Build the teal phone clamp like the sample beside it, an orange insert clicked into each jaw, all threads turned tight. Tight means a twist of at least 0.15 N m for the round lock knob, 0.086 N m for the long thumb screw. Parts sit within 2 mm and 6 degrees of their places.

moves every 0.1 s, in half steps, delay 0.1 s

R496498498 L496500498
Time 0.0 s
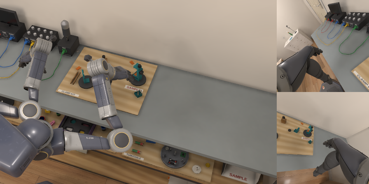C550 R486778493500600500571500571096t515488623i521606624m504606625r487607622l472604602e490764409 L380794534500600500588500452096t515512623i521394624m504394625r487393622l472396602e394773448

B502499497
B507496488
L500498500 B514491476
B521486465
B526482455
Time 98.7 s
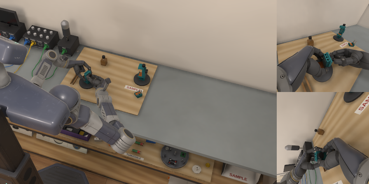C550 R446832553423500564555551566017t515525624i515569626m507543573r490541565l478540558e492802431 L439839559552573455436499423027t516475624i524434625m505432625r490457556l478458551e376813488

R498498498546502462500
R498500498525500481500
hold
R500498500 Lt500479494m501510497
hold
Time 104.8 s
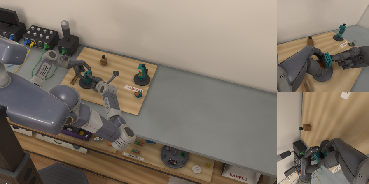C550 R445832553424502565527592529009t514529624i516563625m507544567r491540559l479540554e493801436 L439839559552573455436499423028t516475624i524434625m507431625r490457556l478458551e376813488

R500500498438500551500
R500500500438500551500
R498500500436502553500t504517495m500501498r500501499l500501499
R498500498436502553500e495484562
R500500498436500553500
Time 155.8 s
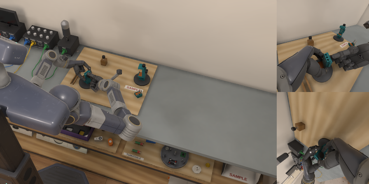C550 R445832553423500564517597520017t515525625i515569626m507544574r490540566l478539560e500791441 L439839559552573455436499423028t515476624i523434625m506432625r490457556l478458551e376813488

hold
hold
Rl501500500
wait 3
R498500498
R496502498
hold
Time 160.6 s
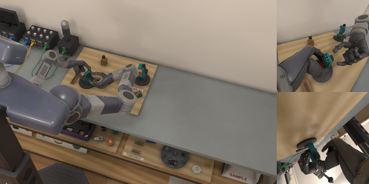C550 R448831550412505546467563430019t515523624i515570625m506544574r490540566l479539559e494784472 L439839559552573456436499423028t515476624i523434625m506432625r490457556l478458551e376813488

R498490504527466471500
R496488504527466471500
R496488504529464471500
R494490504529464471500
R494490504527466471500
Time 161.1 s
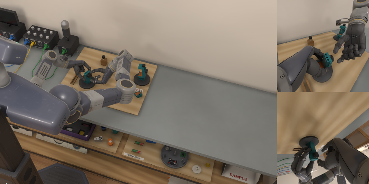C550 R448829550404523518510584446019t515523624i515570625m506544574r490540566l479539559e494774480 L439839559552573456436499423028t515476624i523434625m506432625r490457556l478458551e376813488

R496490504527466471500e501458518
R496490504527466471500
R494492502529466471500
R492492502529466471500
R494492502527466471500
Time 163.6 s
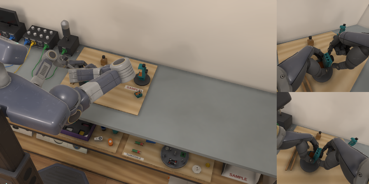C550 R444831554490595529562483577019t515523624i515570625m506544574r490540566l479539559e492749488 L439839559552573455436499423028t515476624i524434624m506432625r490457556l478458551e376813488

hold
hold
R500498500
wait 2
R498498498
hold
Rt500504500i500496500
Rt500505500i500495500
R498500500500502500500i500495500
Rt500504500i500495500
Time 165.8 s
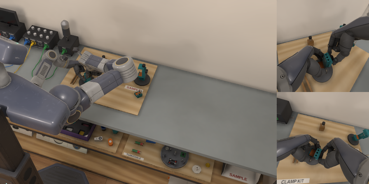C550 R444832554462592494561530573009t515529624i516562625m507544568r490540560l479540554e495744484 L439839559552573455436499423028t515476624i524435624m506432625r490457556l478458551e376813488

R504498506461500534500
R504498504459500534500t506531487i503474488m500500497 Lt498479494m499508497
R504500504459500532500m500501498r499501499l500501499e471546529
R502502504461500532500
R500502504465500528500
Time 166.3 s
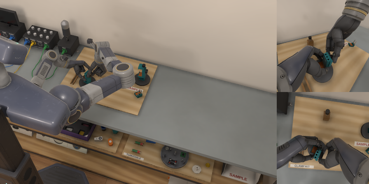C550 R445832555437568464545571554008t513530624i518561625m507544563r490541557l478541552e493756487 L439839559552573455436499423028t517476624i524434624m506433624r490457556l478458551e376813488

R500502502473498523500t507531487r500502499 Lt496479494m500508498
R500498500485500513500
R498498498492500504500
Rt508532486
hold
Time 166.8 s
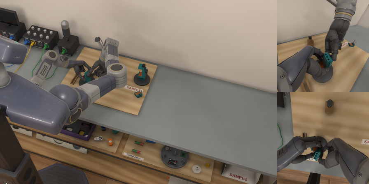C550 R445832555427548452532587539009t514529624i518561625m507545563r490543556l478542551e485763493 L439839559552573455436499423027t517476624i524434624m506433625r490457556l478458551e376813488

hold
Rt504517495i501486495
Rt499500500i500499500
Rt498498500i500501500
Rt499497500i500502500 Lt496479494i499510497
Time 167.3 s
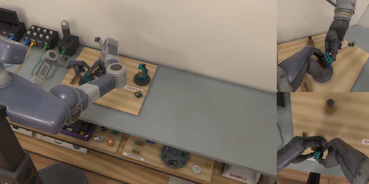C550 R445832555427548452532587538010t515529625i518563625m507545563r490543556l478542551e485763493 L439839559552573455436499423028t516476624i524434624m506433625r490457556l478458551e376813488

Rt500496500i501502500
Rt500495500i500504500m500499503r500499502l500499501
Rt500497500i498505500m500499506r500497503l501497503
Rt501499500i498506500m500500506r500499505l501498505
R498498498508500494500i497505500m500500506r500499503l500499503
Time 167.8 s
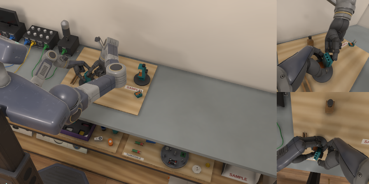C550 R445832555427548452532587538018t514523625i517568625m507544566r490541558l478540552e485763494 L439839558552573455436499423028t516476624i524434624m506433625r490457556l478458551e376813488

R498496498523500481500t501501500i499500500m500500505r500500502l500500502e533470477
R498492496537500468500i499498500r500500502l500500502
R496490492546500462500i500497500r500500502
R492492492552500458500m500500501r500500502l501500502
R490494490552500456500r500500502l501500502e509420486
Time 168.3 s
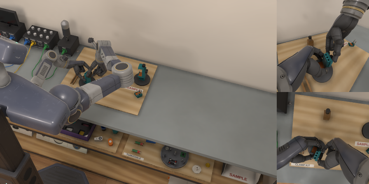C550 R445831555440573467548566558018t515524624i515570625m507544573r490541562l478539557e494754486 L439839559552573455436499423028t516476624i524434624m506433625r490457556l478458551e376813488

R487494489552500458500r500500502e492428502
R487494489550500460500r500500502l500500502e479450515
R490496490548500462500l500500501e475478523
R490498492546500464500r500499501e477512527
R492498496541500468500e479532527 Lt495479494
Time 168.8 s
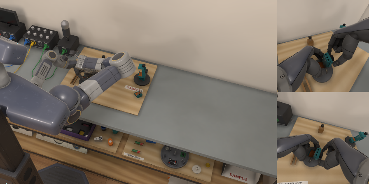C550 R444831554476597509563508577017t515524625i515569625m507544574r490541565l479539560e492738487 L439839558552573455436499423028t516476624i524434624m506433625r490457556l478458551e376813488

R494498498527500481500e485526519
hold
hold
hold
R500500500500494498500t500503500i500498500e508506494
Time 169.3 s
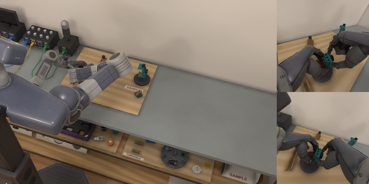C550 R444831554490595529563483576017t515524625i515569625m507544574r490540566l479539560e489743491 L439839559552573455436499423028t516476624i524434624m506433625r490457556l478458551e376813488

R500500498502490498500t500505500i500495500e515508487
Rt500505500
R500498498500498500500t500505500i500495500
Rt500505499i501495499
R500500500498500500500t501516495i503484495m500500498r500501498l500501498
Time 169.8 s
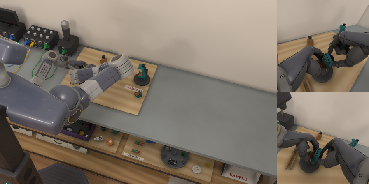C550 R444831554490595529559482579011t515528625i515566626m507544574r490540566l479539560e491744489 L439839558552573455436499423028t515476624i524434624m506433625r490457556l478458551e376813488

R500500502488500507500t502527489i504474489m500500497r500500497l501500497e510504490
R502498504479500517500t503530487i505471487m500500497r500500497l501500497
R504498506469500523500t503530488i505471488m500500497r500500497l501501497
R504498506461500528500t504527490i505475490m500500497r500500497l501500498
R504500506459500530500t503524492i503480493m500500497r500500497l500500498
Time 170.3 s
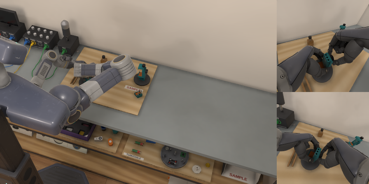C550 R444831554479597514560501580009t514530624i516562625m507544570r490540562l479539556e493741486 L439839559552573455436499423028t515476624i524434624m506433625r490457556l478458551e376813488

R502500506459500530500t503526490m500500497r500500497l500500498
R504500506459500530500t504529489i504477491m500500497l500500498
R504498508459500530500t505531487i505475489m500500497r500501498l500501498
R504496506459500532500t505532487i505474489m500500497r500501498
R504498506459500532500m500501498l500501499e485554521
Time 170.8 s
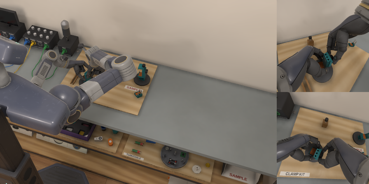C550 R445832555453586479553547571008t515530624i515562625m507544565r490540558l479540553e494744486 L439839559553572455436499423027t516476624i524434624m506433625r490457556l478458551e376813488

R504498506459500530500t504529488m500501498r499501499l500501499
R504498506459500530500
R504498506465500526500
R502498504473500519500t504526488i505475489r500501499
R502496502484502511500 Lt492481494i498513497
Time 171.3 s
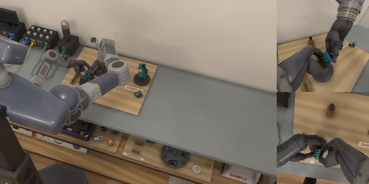C550 R445832555432556452534581547003t515534624i516560624m507545562r490542557l478541551e487758492 L439839559553573456437499423027t517474624i524432625m506432625r490457556l478458551e376813488

R502496502494502504500
R502496504498500500500
hold
R504496504
hold
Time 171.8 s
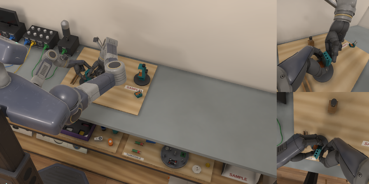C550 R444832554430549448530586541000t516536623i516559624m507545562r490542556l478541551e484761495 L439839559553573456437499422027t517473624i524431625m506431625r490457556l478458551e376813488

Rt502518493i503482493r500501500
Rt501506498i501494498r500501500
Rt500499500i500501500r500499500
Rt500499500i500501500r500499500
Rt500499499i500502499
Rt501498499i500501499
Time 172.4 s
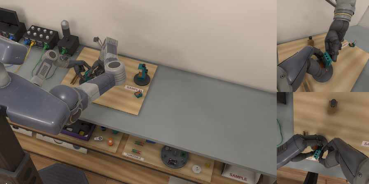C550 R444832554430549448530586541008t515531624i515564625m507545562r490542556l478541551e484761495 L439839559553573456436499423027t516474624i524432625m506431625r490457556l478458551e376813488

Rt501495500i500504500m500499505r500500503l500500503
Rt501494500i501504500m500498507r500499504l500499503
R498498496502500498500t500495501i500505501m499499508r500499507l501498506
R496496496513500487500t500498501i500501501m499500506
R496496494527500479500m500500504r500499504l500500503e537458472
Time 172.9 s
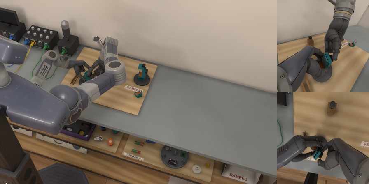C550 R445832555430551450532585543018t515524624i515571625m506543570r490541562l479540556e484761495 L439839559552573455436499423027t513475624i524433625m506431625r490457556l478458551e376813488

R496494492535500474500i500498500m500500502r500500502l500500502
R496492492535500474500m500500502r500500502
R496494496521500483500 Lt498481495m500511497
R496498498
hold
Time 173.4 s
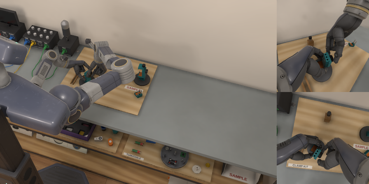C550 R445831555443574466546564562017t515524624i515569626m506543574r490540566l479539559e493749488 L439839559552573455436499423027t512474624i524433625m506431626r490457556l478458551e376813488

hold
hold
hold
R498500498500512502500t500505500i500494500 Lt499481495m500511496
R496500498500520502500
R496500498500514500500t500505500i500494500
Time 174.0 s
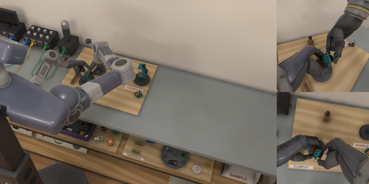C550 R445831555441574468548564560015t515525624i515568626m506543574r490540566l479539559e493749487 L439839559552573455436499423027t513474624i524433625m507430626r490457556l478458551e376813488

R498498500t500505500i500498500 Lt500481495
Rt500506499i501492498
R498498498498500502500t502518494i503480493m500500497r500500498l500500498
R500500500490500508500t503528489i505471487r500500497
R500500502485500515500t504529488i506469486m500500497l501500497
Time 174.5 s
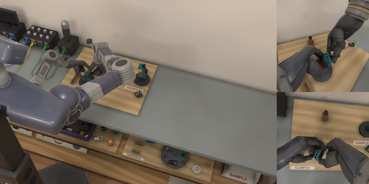C550 R444832555438572470550566555008t515530624i515564626m506543573r490540565l478539558e494749487 L439839559552573455436499423027t514474624i524433625m507431625r490457556l478458551e376813488

R500500502479500519500t504530487i506469486m500500497r500500497 Lt501481495i498513496
R502502502473500523500m500500497r500500497l501501498
R502502502475500523500m500500497r500500497l501501498e469536525
R500502502481500519500t506531487m500500497r500500497l500500498
R500498500488500511500i505471487m500500497l500500498
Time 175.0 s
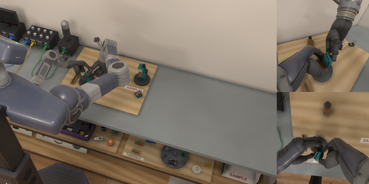C550 R444832555426552457536585540008t513529624i515561625m507543568r490540560l479540554e489758491 L439839559552573455436499423027t515475624i524434625m507431625r490457556l478458551e376813488

Rm500500497r500501497l500500498
hold
Rt506529489i503474489m500501498l500501498
Rt506532487i503471487m500501498r499501499l500501499
hold
